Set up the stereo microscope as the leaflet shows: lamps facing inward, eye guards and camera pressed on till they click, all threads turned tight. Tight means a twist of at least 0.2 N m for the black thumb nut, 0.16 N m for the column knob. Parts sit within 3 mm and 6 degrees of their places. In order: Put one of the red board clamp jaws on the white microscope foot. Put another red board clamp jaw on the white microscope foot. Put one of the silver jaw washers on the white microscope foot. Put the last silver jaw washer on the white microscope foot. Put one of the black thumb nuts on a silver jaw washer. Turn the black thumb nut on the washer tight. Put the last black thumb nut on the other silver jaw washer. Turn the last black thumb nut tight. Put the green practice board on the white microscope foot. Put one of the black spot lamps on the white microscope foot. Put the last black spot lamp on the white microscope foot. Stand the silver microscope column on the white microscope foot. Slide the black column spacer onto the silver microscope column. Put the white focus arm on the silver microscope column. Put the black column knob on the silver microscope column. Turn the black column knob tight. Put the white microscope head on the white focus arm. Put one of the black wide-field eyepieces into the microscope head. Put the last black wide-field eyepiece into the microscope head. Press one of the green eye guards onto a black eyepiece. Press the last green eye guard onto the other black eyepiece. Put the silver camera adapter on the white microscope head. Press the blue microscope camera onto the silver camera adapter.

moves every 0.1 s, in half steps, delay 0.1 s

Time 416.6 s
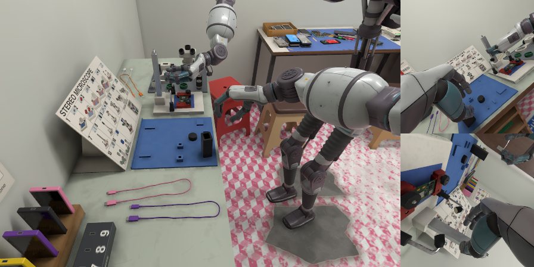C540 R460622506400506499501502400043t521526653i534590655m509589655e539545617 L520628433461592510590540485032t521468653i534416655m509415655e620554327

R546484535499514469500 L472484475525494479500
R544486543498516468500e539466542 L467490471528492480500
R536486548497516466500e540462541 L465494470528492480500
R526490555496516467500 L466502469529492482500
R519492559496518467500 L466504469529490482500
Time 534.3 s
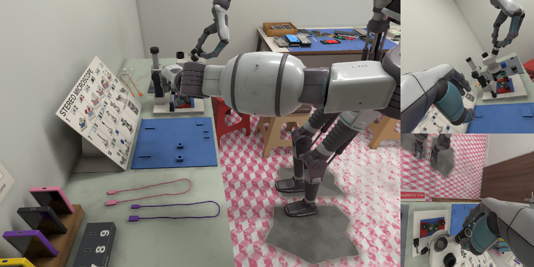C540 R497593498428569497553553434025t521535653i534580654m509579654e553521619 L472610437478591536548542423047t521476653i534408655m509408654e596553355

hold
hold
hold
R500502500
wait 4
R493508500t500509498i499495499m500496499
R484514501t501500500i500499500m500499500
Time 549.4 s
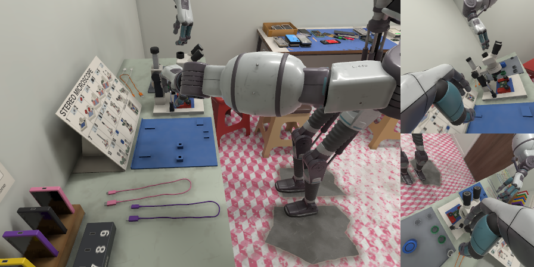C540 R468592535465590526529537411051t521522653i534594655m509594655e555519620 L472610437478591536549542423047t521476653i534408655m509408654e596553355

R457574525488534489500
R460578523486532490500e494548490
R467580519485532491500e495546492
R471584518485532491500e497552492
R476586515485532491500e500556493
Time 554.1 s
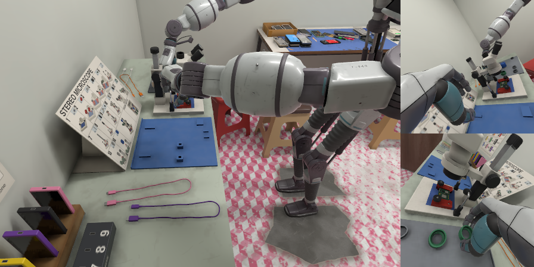C540 R454649544499600500460500408034t521531653i534586655m509585655e556557615 L472610437478591536548542423047t521476653i534408655m509408654e596553355

R524392489e510436538
R532398487503494501500e511438536
R537396484509486506500e513434535
R545400478512478511500e512434530
R552404477513474513500e513436527
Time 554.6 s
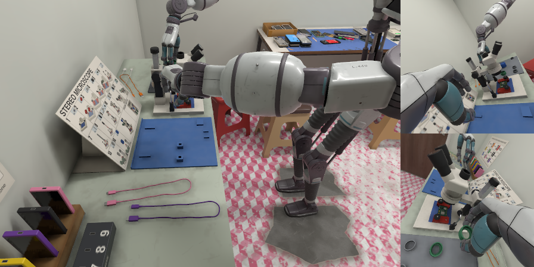C540 R462618540495600505466503406034t521531653i534586655m509585655e559536627 L472610437478591536548542423047t521476653i534408655m509408654e596553355

R555404474514472515500
R559408474515472516500
R564412471514470517500
R568416469511470517500e518450521
R573420465511470517500e519450519
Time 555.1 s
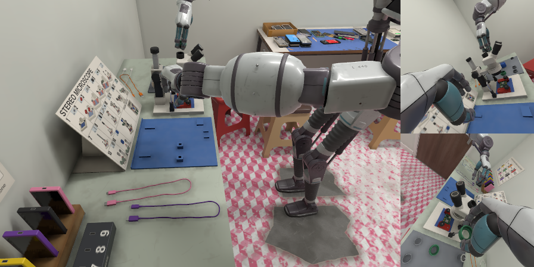C540 R475596534479597513487510401034t521531653i534586655m509585655e563525633 L472610437478591536548542423047t521476653i534408655m509408654e596553355

R576424466511470517500e518456517
R580428461509470518500e517462515
R581436460507470519500e516466514
R582438457507470519500e514468510
R585444455507468519500e512470507
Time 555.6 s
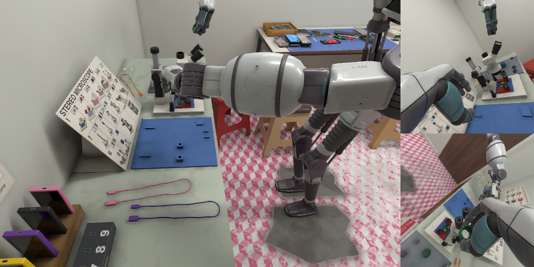C540 R494576525458590513511519402034t521531653i534586655m509585655e568513638 L472610437478591536548542423047t521476653i534408655m509408654e596553355

R586454450505468518500e506476501
R584464442503468519500e500480496
R569492437503468519500e488492484
R541526434501468521500e476508473
R504560440500474514500e467526467
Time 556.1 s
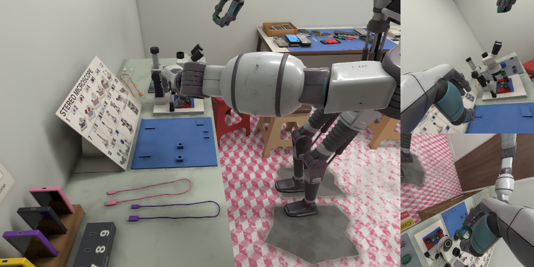C540 R515565510439579502534528410034t521531653i534586655m509585655e569507638 L472610437478591536548542423047t521476653i534408655m509408654e596553355

R466578458500486507500
R443576474499494503500i497483495
R440568488
R449552495
R463536498
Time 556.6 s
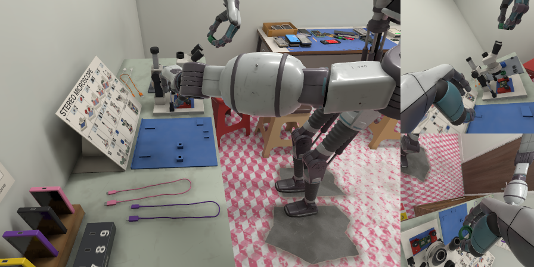C540 R507583499434575495543531415034t521531653i534585655m509585655e561516629 L472610437478591536549542423047t521476653i534408655m509408654e596553355

R476524499
R483516499
R490508499
hold
hold
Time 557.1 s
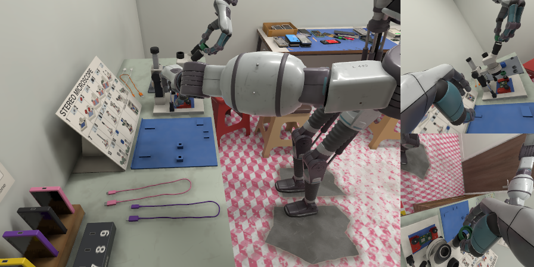C540 R501589499434575494543531415034t521531653i534585655m509585655e559520627 L472610437478591536548542423047t521476653i534408655m509408654e596553355

hold
R495506503e499496498
R489512505
R488512503
R491506501
R496504498
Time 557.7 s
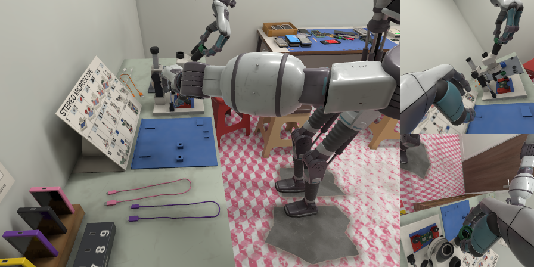C540 R499591500434575494543531415034t521531653i534585655m509585655e559520627 L472610437478591536548542423047t521476653i534408655m509408654e596553355

R501504497501500502500
R503506498
R503506498500502504500
R502508499500502507500
R500508500502502511500
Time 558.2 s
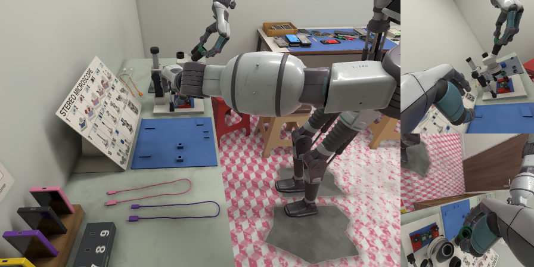C540 R499592499432573495541533415034t521531653i534585655m509585655e558521626 L472610437478591536548542423047t521476653i534408655m509408654e596553355

R497506499502502511500
R497504499503502508500
R497502499
R496500500
hold
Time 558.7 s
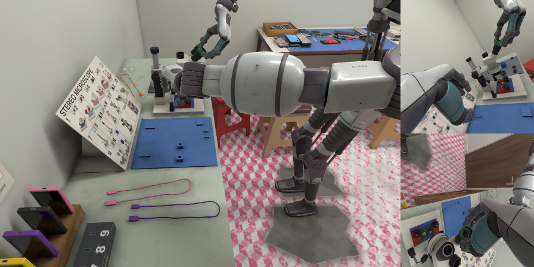C540 R499593499427569497538537415034t521530653i534585654m509585655e558522626 L472610437478591536548542423047t521476653i534408655m509408654e596553355

hold
hold
R494504502
R491508501
R488510500
R486512500498500501500
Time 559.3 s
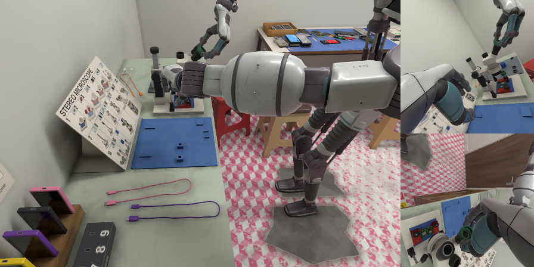C540 R498593499427569497538536415034t521530653i534585654m509585655e558522626 L472610437477591536548542423047t521476653i534408655m509408654e596553355

R484514501
R481516503
R481518503
hold
R489508505502500499500
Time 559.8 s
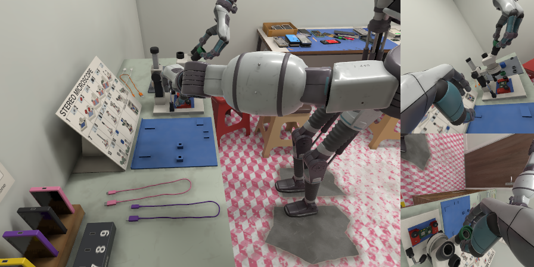C540 R498593499427568496538536415034t521530653i533585654m509585654e558523626 L473610437477591536548542423047t521476653i534408655m509408654e596553355

R496502505e501490502
R502496503
R509490504
hold
R506494501
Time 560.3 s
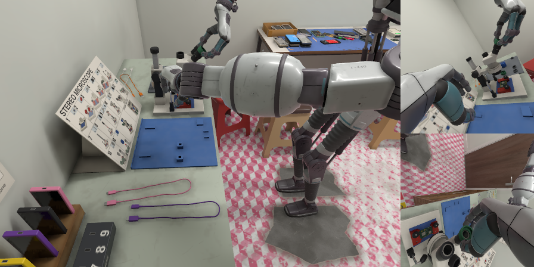C540 R499592499427568496538536415034t521530653i534585654m509585654e558521627 L471610437478591536549542423047t521476653i534408655m509408654e596553355

hold
hold
hold
R494506502t503524494i499488497m499488496
R491510501498500501500t501508499i500496500m500496499
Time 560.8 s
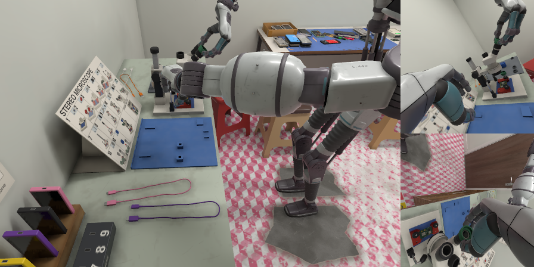C540 R499592499427568496538536415034t521530653i534585654m509585654e559521627 L472610437478591536548542423047t521476653i534408655m509408654e596553355

R494508502t500499500i499500500m501500500
Ri499501500m500501500
Rm500501500
Rt500500499i500501500m500501500
Rt500498500i500503500m500503500
Rt500494500i500507500m500507500
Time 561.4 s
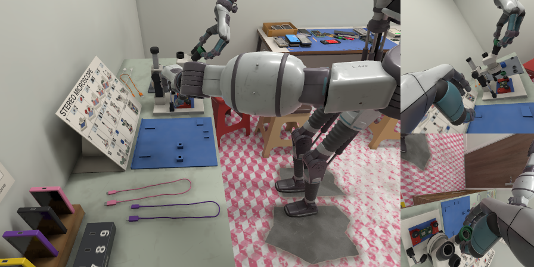C540 R498593499427568496538536415041t521527652i534588655m509588655e559522627 L472610437478591536548542423047t521476653i534408655m509408654e596553355

Rt500494500i500507499m500508499
Ri500504500m500504500
R502498499t501499501i500501500
R514486500m500499500
R526474500i500499500
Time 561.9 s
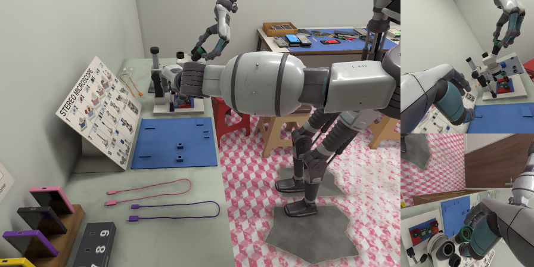C540 R498593499427568496538536415052t521522653i534594654m509594655e559522627 L472610437478591536548542423047t521476653i534408655m509408654e596553355

R533468500502500499500
R532472501
R520482501
hold
hold
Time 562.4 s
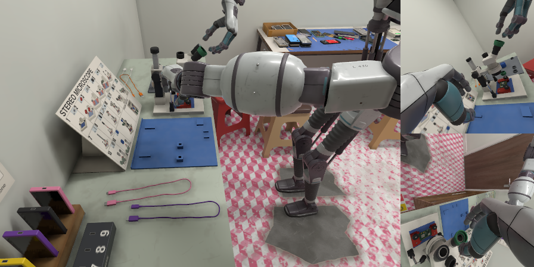C540 R505586500427568496538536415051t521522654i534594654m509594654e560519629 L472610437478591536548542423047t521476653i534408655m509408654e596553355

hold
R527496504498504494500
R552498514500510488500e512492516
R557518537500514481500e524500530
R543546560498516478500e535516544
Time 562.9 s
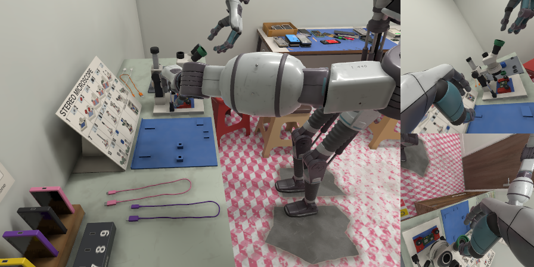C540 R512586502431572499536534413051t521522654i534594654m509594654e562518630 L472610437478591536548542423047t521476653i534408655m509408654e596553355

R514568574497516473500
R486576575497516473500
R467578571496516474500
R458580565497516476500
R451578560497514476500
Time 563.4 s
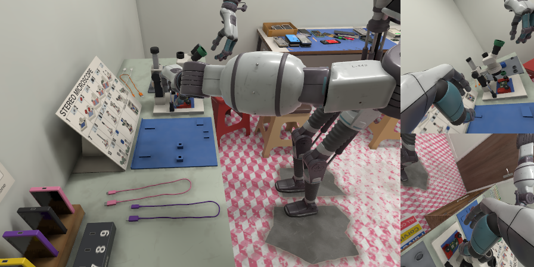C540 R513606521450586505529523407051t521522654i534594654m509594654e570525641 L472610438478591536548542423047t521476653i534408655m509408654e596552355

R445578559496514474500e501530502
R440578558496514474500
R435578554497514476500
R431576549495514477500
R428574544494512475500
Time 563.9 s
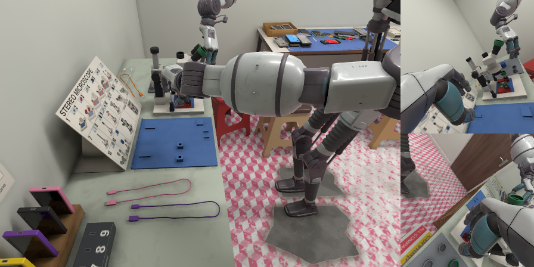C540 R498626536472596507521513403051t521522654i534594654m509594654e570535641 L472610437478591536548542423047t521476653i534408655m509408654e596553355

R423574540494512475500e469552456
R419570533493512478500e464550444
R423562525495510482500
R434552516496508483500
R448538507497506488500
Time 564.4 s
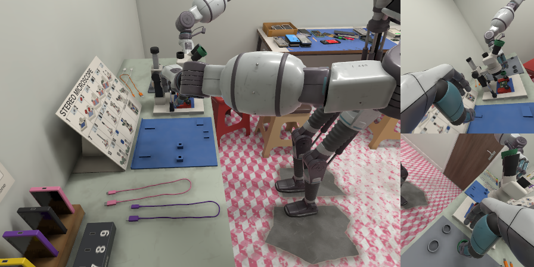C540 R479645545494600502514503401051t521522654i534594654m509594654e563550628 L472610437478591536548542423047t521476653i534408655m509408654e596552355

R462526503497504492500
R475514502501504497500
R487508501502502499500
hold
hold
